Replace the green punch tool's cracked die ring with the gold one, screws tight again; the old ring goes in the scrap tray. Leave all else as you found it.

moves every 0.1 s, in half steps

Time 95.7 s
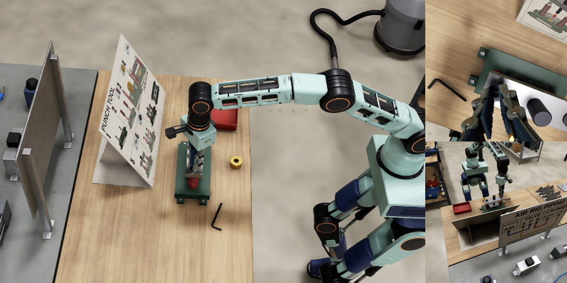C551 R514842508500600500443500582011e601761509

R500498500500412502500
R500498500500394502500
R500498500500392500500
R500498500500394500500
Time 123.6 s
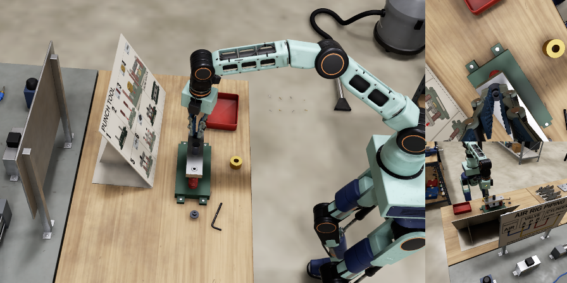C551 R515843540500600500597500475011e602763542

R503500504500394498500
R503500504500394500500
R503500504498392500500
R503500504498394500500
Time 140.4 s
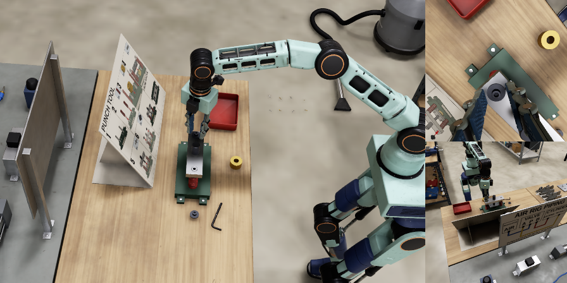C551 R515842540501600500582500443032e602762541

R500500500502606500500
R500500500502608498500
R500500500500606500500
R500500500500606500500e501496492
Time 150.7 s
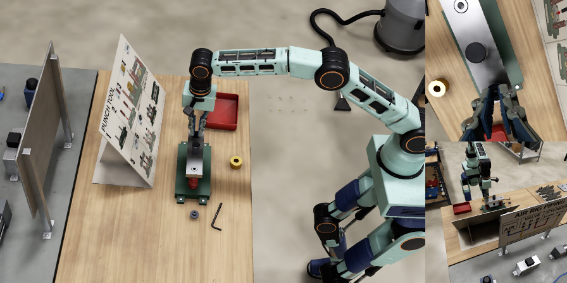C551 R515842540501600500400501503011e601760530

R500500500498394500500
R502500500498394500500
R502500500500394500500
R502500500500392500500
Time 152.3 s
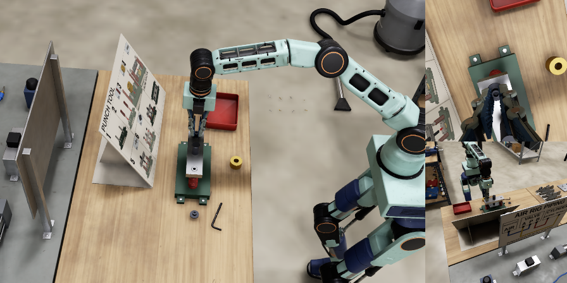C551 R515842540500600500600500504011e602763544

R500500502500392500500
R500500502500392500500
R500500502500394500500
R500500502498402500500
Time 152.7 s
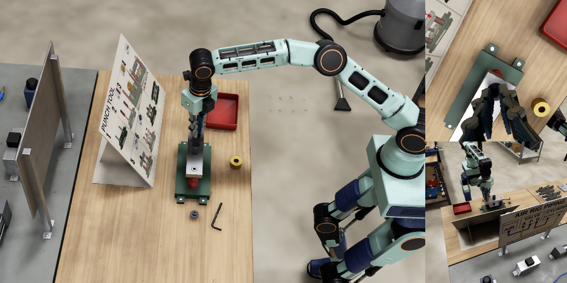C551 R515842540501600500573499568011e602765546

R500500502498438500500
R500500500500478500500
hold
hold
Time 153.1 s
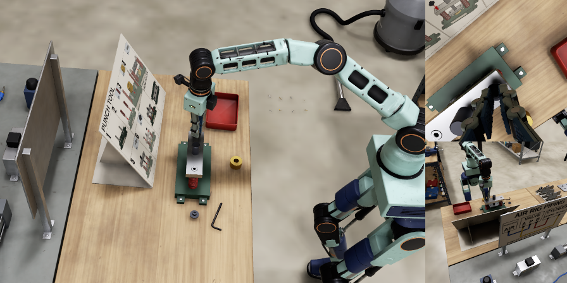C551 R515842540501600500543500590011e602766547

R500500500500500500510
R500500500500500500509
hold
hold
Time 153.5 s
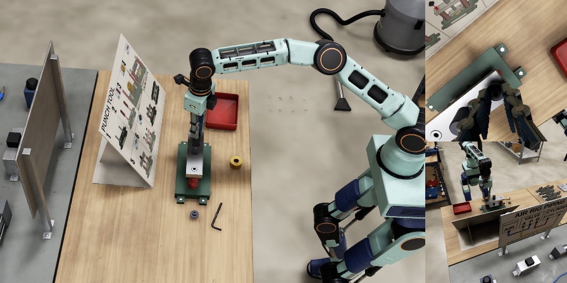C551 R515842540501600500543500590020e602766547

R500500500500508500512
R500500500500544500500
R500498500500584500500
R500498498502604500500e498494490
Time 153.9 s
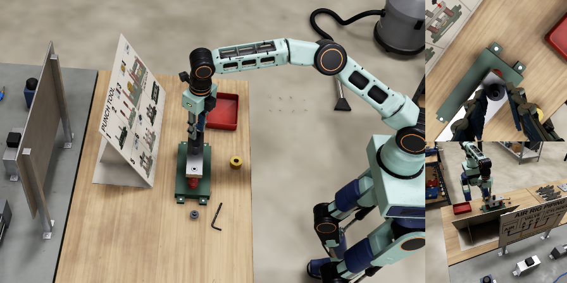C551 R515842540501600500569500572032e602765546

R498498500502608500500
R498500500500606500500
R500498500500606500500
R502498500502608500500
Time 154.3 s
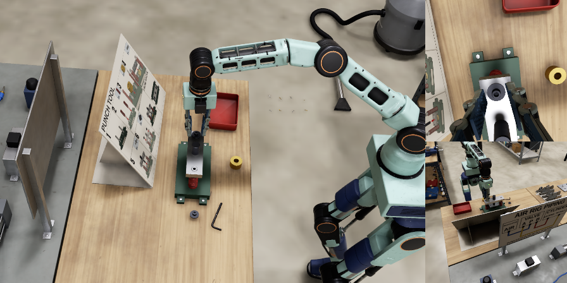C551 R515841540501600500600499500032e602763544

R500500500502608500500
R500500500500608500500
R500500500500606500500
R500500500500606500500
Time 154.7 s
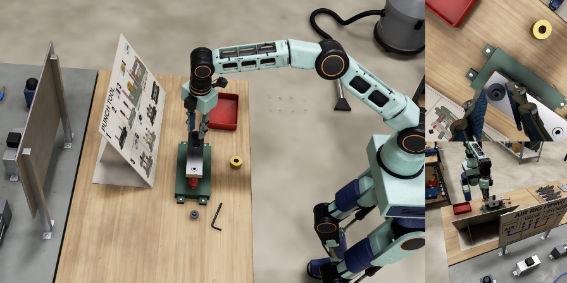C551 R515841540501600500569500428032e602761540

R500500500500608500500
R500500500500608498500
R500500500502606498500
R500500498502606500500
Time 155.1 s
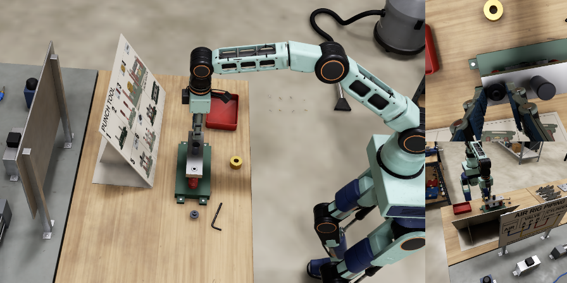C551 R515841540501600500495500400032e601761536

R500500500502606500500e503496491
R500498502500608500500
R500500502500608500500
R500500498500606500500
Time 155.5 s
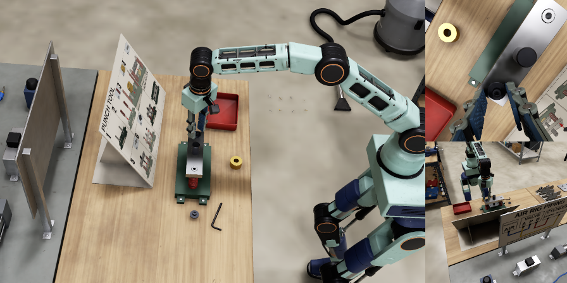C551 R515841541501600500432501427032e601760534

R500500498502606500500
R500500500502608500500
R500500500500608500500
R500500500500606500500
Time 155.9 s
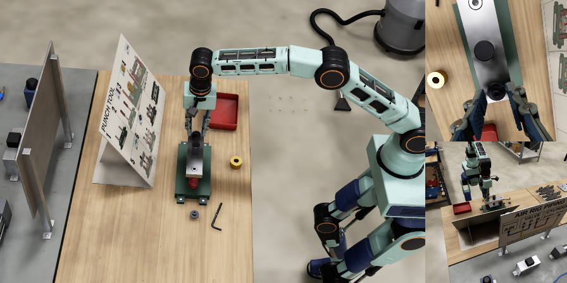C551 R515841540501600500400501499032e601760530

R500502502500606500492
R500504500502606500500
R500502500502600500500
R500502498500562500500
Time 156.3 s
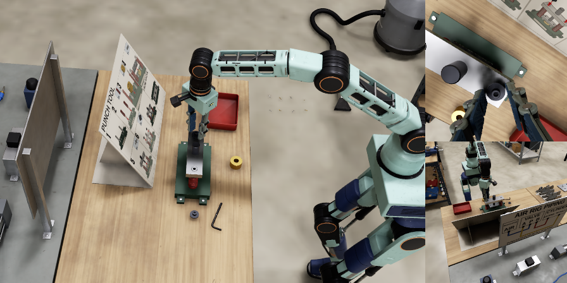C551 R515842540501600500435500576032e601760526

R500500500
hold
R500500500500500500473
hold
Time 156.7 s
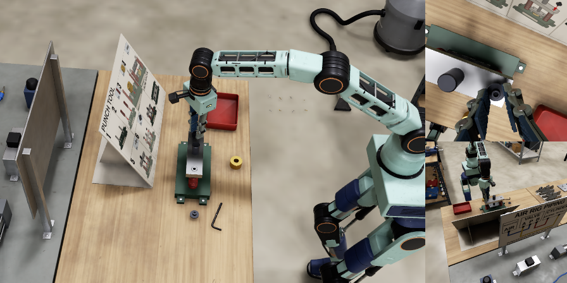C551 R515842540500600500443500582018e601760525

hold
hold
hold
hold
R500500500500456500500
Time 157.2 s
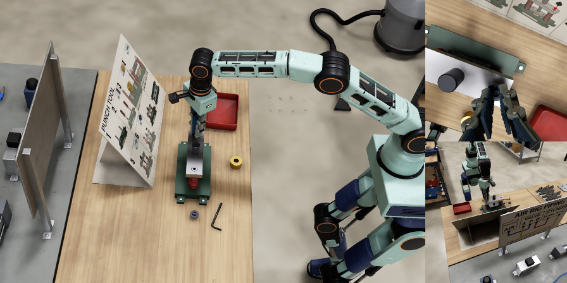C551 R515842540500600500443500582011e601760525

R500500500500414500500
R500500500500398500500
R500500500498398500500
R500500500498398500500
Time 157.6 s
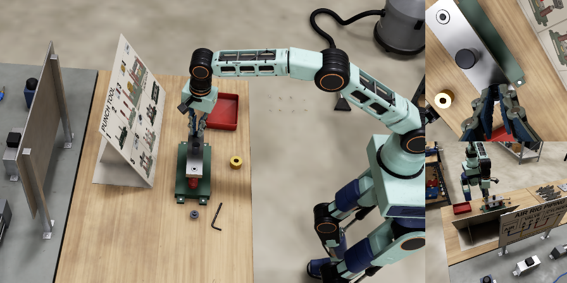C551 R515842540501600500403500526011e601760528

R500500500498396500500
R500500500500398500500
R500500500500398500500e502504524
R500500500498396500500
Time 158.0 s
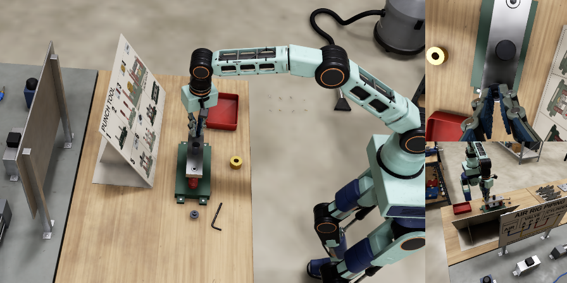C551 R515842540501600501413501451011e601760532

R502500500498398500500
R502500500498398500500
R502500500500398498500
R502500500500398498500
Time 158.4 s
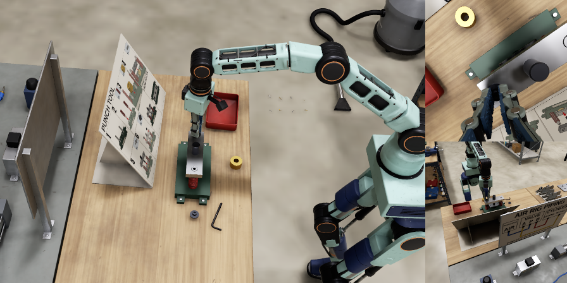C551 R515842540501600500472501404011e602761536

R502500500498396500500
R502500500498398500500
R502500500500396500500
R502500500500398500500
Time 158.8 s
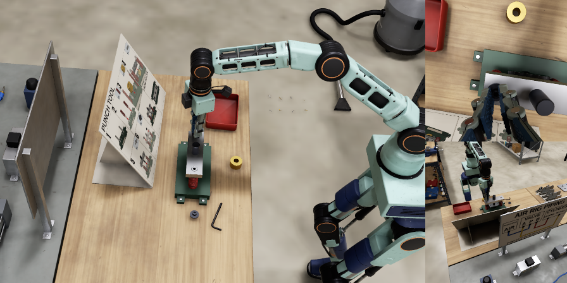C551 R515842540500600501548500412011e602761539

R502500502498398498500
R502500502500398498500
R502500502500398500500
R502500500498396500500
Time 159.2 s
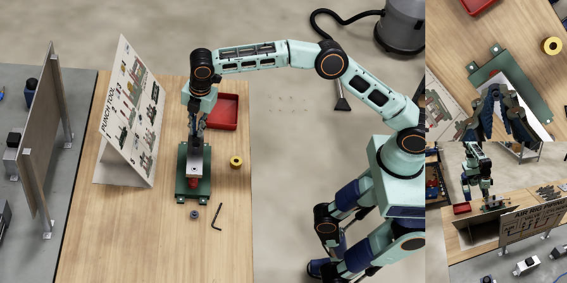C551 R515842540501600500595500470011e602762542

R502500500498396500500
R502500500500398500500
R500500500500398500500
R500500502498396498500e499516520
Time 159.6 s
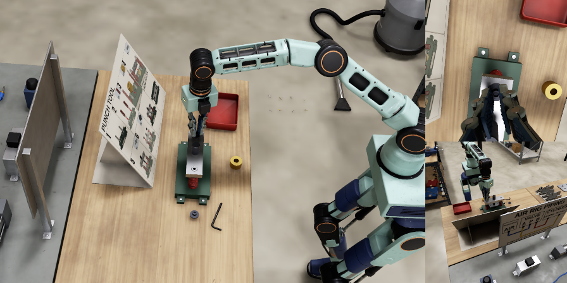C551 R515842540501600501589499545011e602764545

R500500502498404500500
R500498500500440500500
hold
R500496500
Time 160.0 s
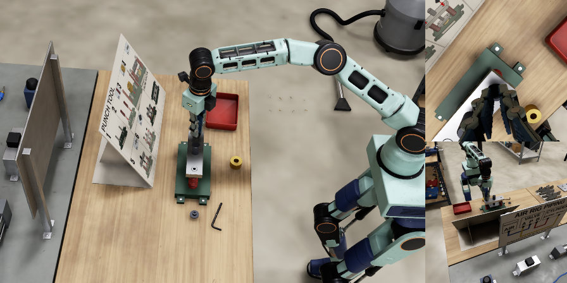C551 R515841540501600500559499581011e601766547

R500494500
hold
hold
hold
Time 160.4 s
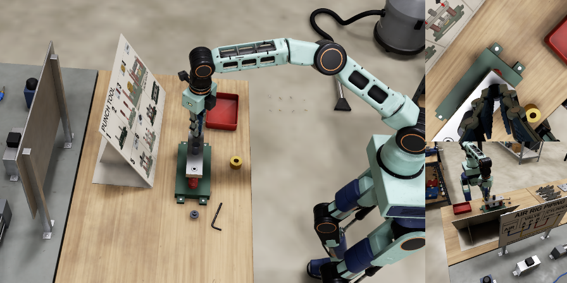C551 R515840540501600500559499580011e601765547

R500488500
R501476506
R503480520
R504490540500502500500
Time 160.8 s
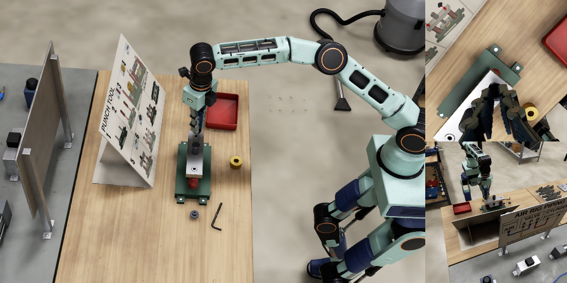C551 R515837542501600501559499580011e602765547

R507498566498506500500
R509504582498508500500
R511522589500508500500
R509542580502510500500
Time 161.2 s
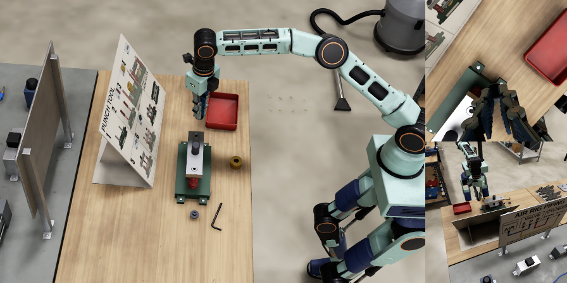C551 R517839558501600500563500577011e604766554

R506568552502510500500
R502584524500510502500
R501584506500508502500
R500570500500506500500
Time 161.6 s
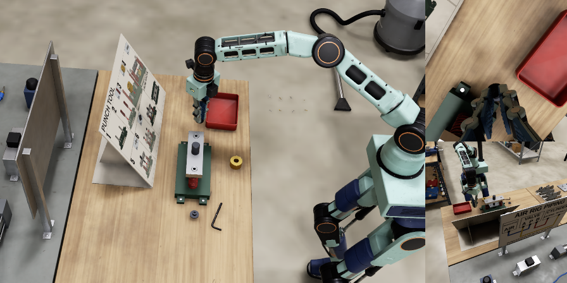C551 R518855565501600500569500573011e604770559

R500552500500504500500
R500536500500502500500
R500518500
hold
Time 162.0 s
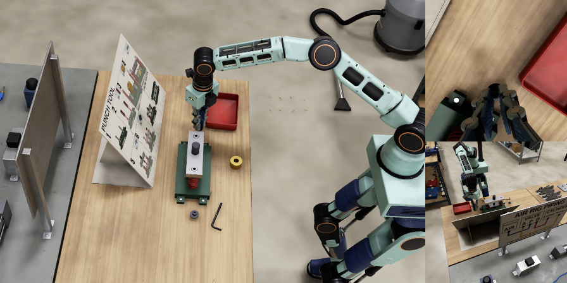C551 R518864565501600500570500571011e603773560

hold
hold
R500516498500502502500
R501530496501502504500e502506514
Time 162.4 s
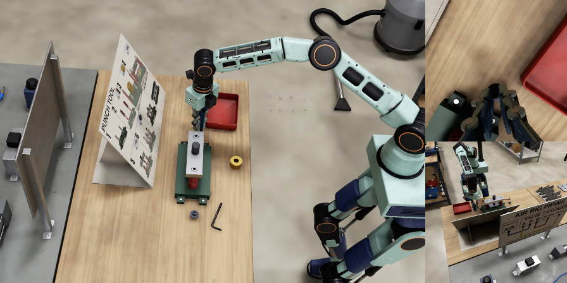C551 R518866565500600500571500571011e603773560

R502530498e502508512
R500520500
R500510500
hold
hold
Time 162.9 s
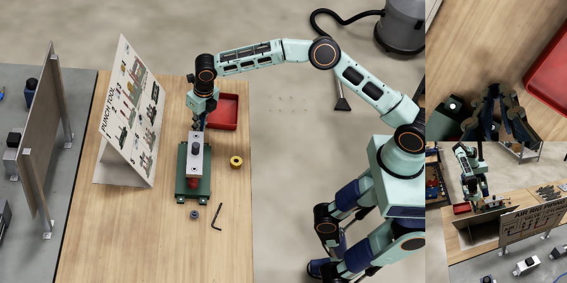C551 R518869565499600500571501571011e603775562

R500504500500500500517
hold
hold
hold
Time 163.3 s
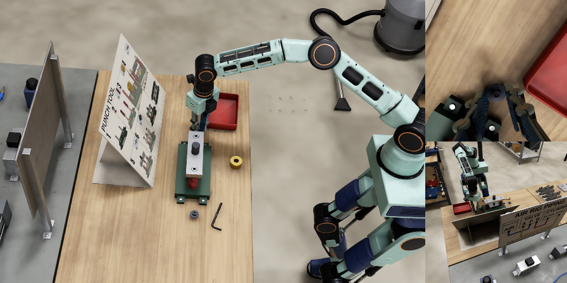C551 R518870565499600500571501571028e603775562

hold
hold
hold
hold
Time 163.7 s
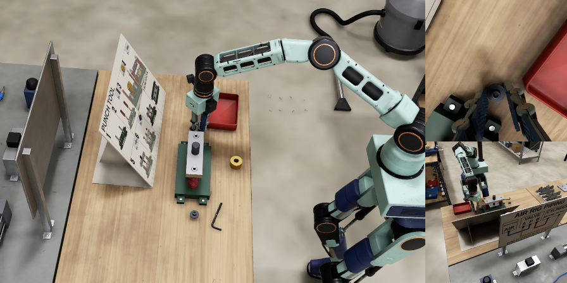C551 R518870565499600500571501571028e603775562

R500478498
R500454498500500500528
R502430489
R505420481502500502500
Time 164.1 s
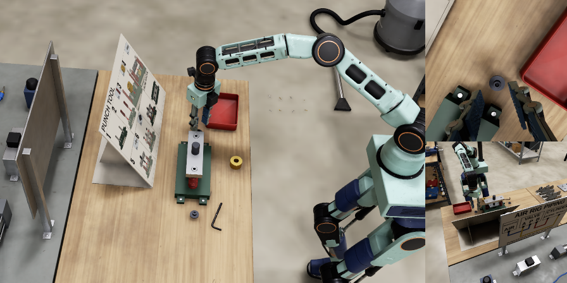C551 R518858563498600500571501570047e605770560

R506410475505500505500
R507408470505498507500
R510412462510498513500
R510422448515496518500
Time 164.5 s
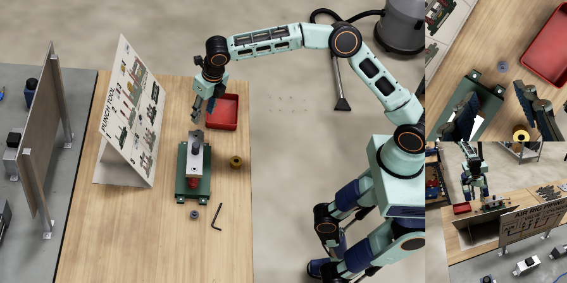C551 R520839556490599507570502572056e612756556

R513438433522496525500
R516456424528494532500
R518470422530494538500
R516478424531494540500e558436424
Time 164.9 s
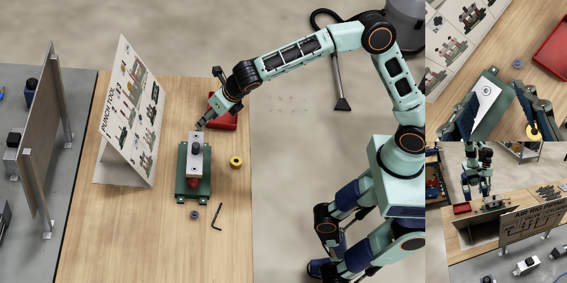C551 R523830539465590527566504575056e626737542

R516484424532494537500
R516486424532494535500
R515492419532494533500
R513500421530496532500
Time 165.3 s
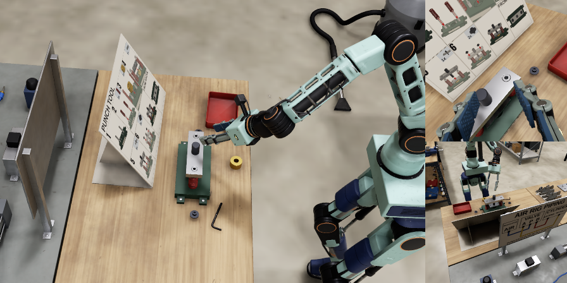C551 R526828522442569543561501579056e633730525

R502520441522498525500
R493534467515498518500
R487538492508498509500
R488530502505500505500
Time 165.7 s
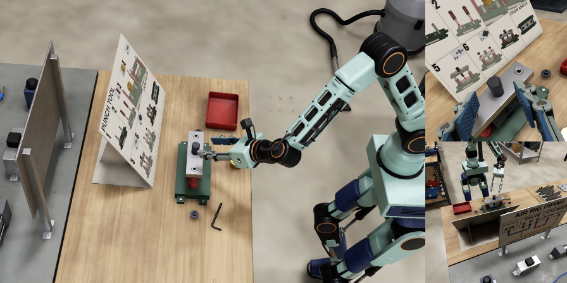C551 R525834516434558549560500580056e626734517

R495516505
hold
hold
hold
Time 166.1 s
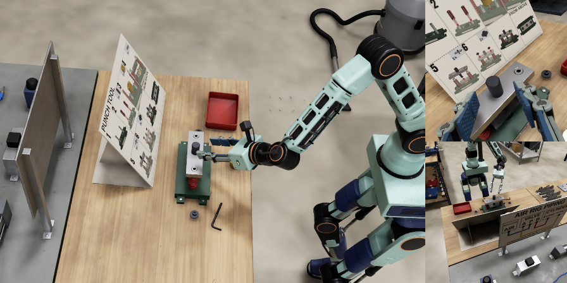C551 R524836516434556550560500580056e624736517

R487512506500498498500
R474522514
R470524517498498498500
R474522516e478516514
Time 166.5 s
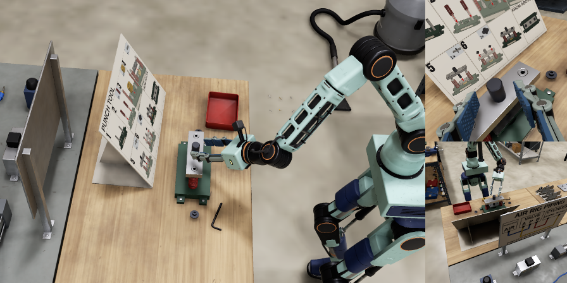C551 R519840519434558548559500581056e621738518

R480516513500498500500e482516513
R482514511
R485512509
R487510508
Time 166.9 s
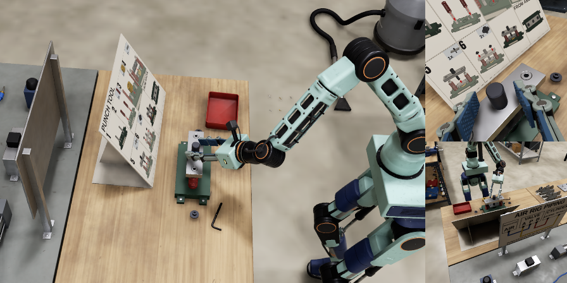C551 R516843521434558548559500581056e617741520

R493506505
hold
hold
R500500500500500500460
